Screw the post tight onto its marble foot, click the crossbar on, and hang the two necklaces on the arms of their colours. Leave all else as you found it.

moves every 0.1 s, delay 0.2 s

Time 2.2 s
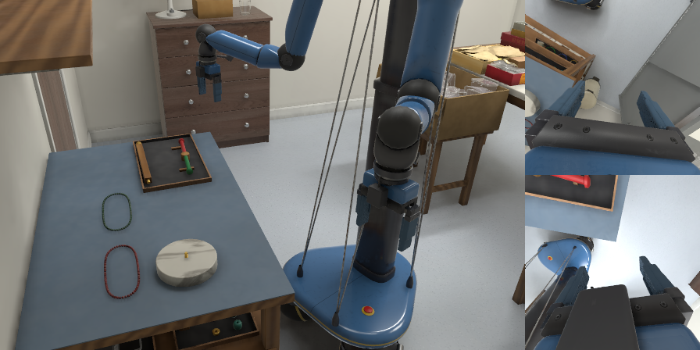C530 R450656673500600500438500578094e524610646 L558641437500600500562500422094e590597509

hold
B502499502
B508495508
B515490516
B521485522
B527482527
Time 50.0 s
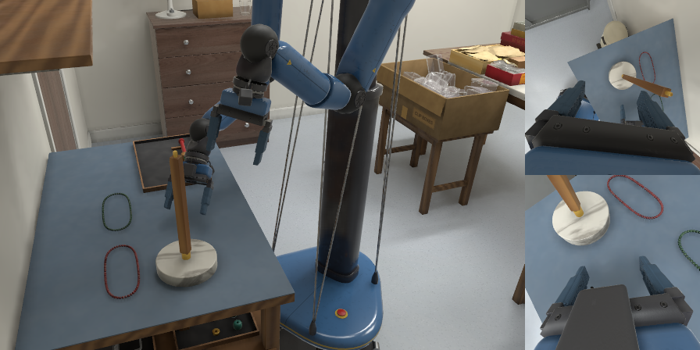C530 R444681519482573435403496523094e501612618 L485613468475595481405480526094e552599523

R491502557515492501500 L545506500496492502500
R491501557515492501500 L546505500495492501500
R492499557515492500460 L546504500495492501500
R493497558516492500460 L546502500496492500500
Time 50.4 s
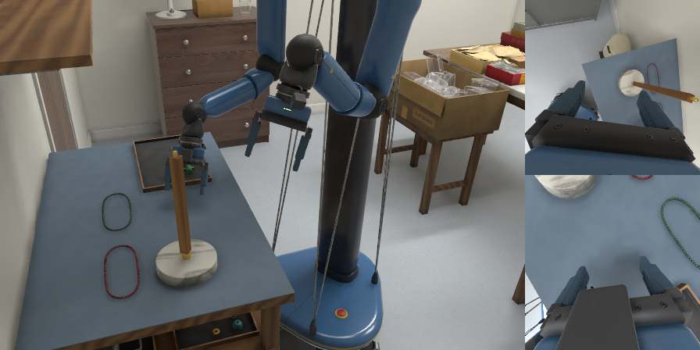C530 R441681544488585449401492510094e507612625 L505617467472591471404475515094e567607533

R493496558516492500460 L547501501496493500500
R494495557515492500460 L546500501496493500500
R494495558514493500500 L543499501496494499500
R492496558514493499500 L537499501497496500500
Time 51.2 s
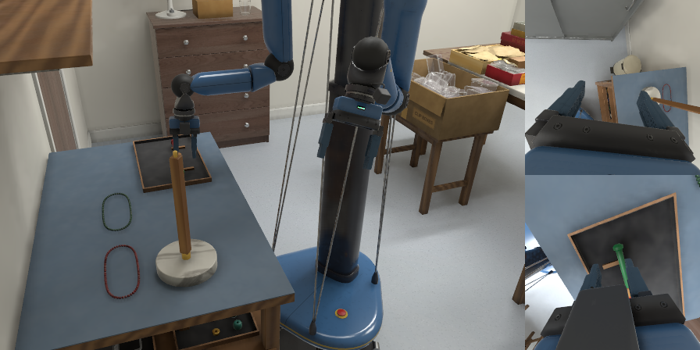C530 R435678592497599484401494484046e513611625 L541617468476587456403474501094e586612552

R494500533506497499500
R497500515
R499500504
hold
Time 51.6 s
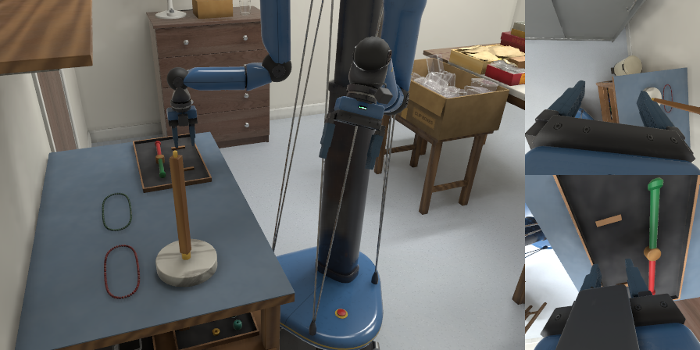C530 R432678614500600499403500475046e511612623 L542617468477587456403475501094e586612552

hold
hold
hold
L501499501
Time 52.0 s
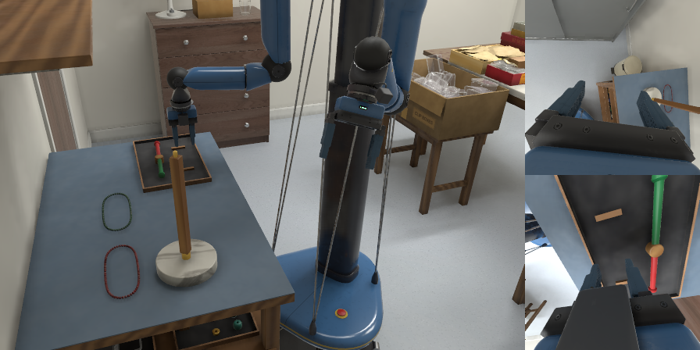C530 R432678615500600500403500475046e511612623 L543617468477587456403475501094e586612552

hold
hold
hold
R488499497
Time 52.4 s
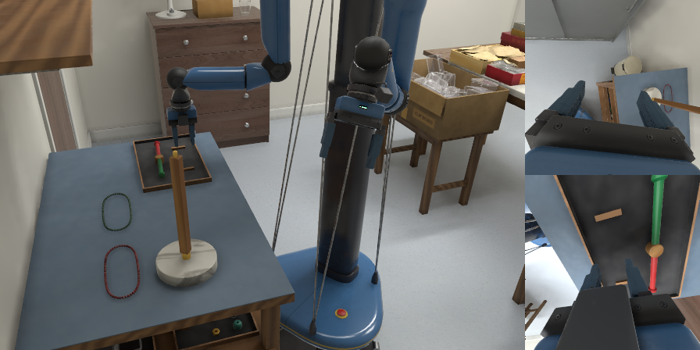C530 R431678615500600500403500475046e511612623 L543617468477587456403475501094e586612552

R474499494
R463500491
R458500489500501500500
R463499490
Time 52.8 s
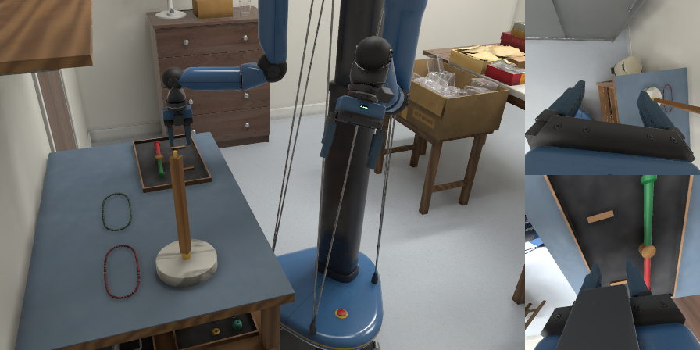C530 R426677614500600500403500475046e505612622 L543617468477587456403474501094e586612552

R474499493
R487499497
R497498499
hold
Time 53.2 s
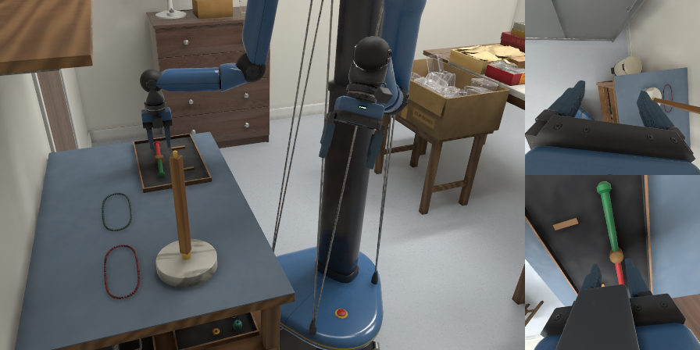C530 R410678610500600500403500476046e489611620 L542617468477587456403475501094e586612552

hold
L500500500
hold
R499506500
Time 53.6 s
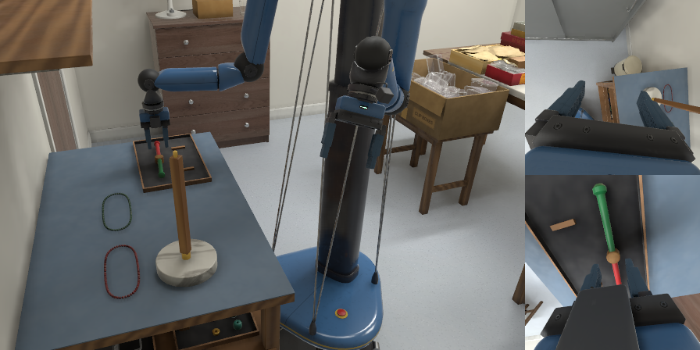C530 R410677610500600500403500476046e488611620 L543617468477587456403475501094e586612552

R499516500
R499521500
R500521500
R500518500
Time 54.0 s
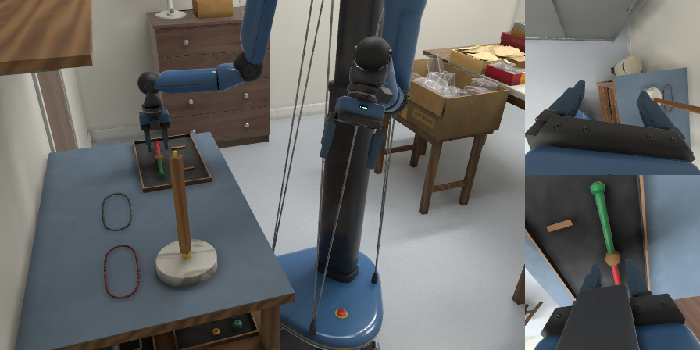C530 R409681610500600500403500476046e488611620 L543617468477587456403475501094e586612552

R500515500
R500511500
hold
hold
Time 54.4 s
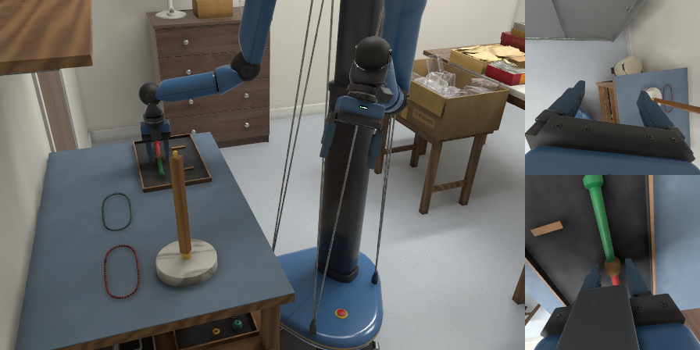C530 R409689610500600500403500476046e486610620 L543617468477587456403475501094e586612552

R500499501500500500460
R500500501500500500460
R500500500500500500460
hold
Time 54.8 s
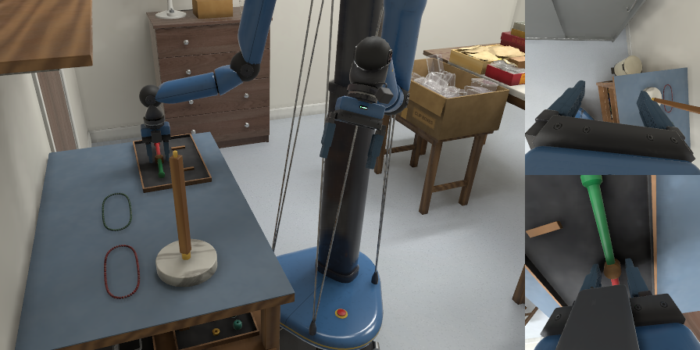C530 R409690610500600500403500476046e485610620 L543617468477587456403475501094e586612552

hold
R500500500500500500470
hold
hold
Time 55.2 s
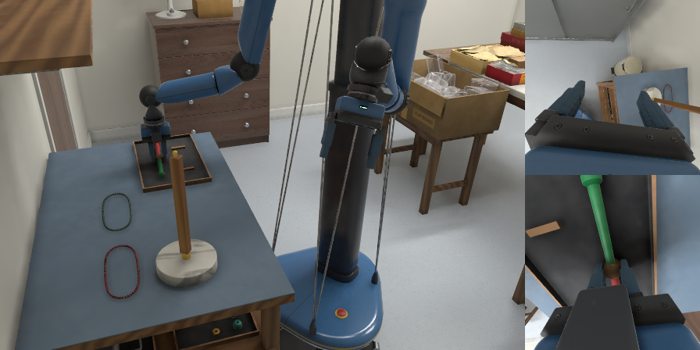C530 R409690610500600500403500476029e485610620 L543617468477587456403475501094e586612552

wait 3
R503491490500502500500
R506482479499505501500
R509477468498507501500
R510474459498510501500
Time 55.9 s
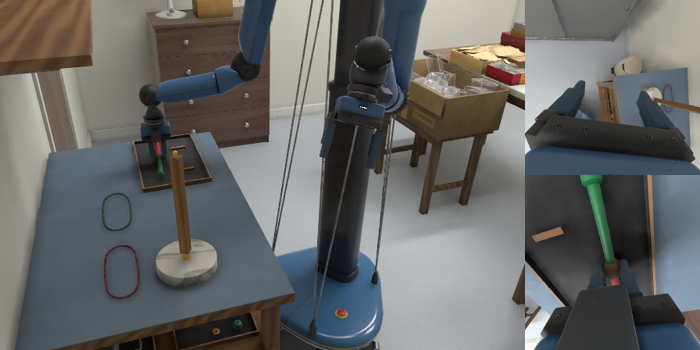C530 R410688607500600500402500478029e486610620 L543617468477587456403475501094e586612552

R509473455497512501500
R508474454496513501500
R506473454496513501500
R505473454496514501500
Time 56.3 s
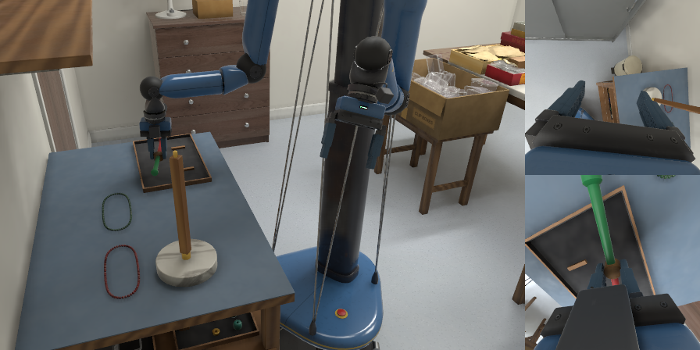C530 R414676588497600497400497494029e490611618 L543617468477587456403475501094e586612552

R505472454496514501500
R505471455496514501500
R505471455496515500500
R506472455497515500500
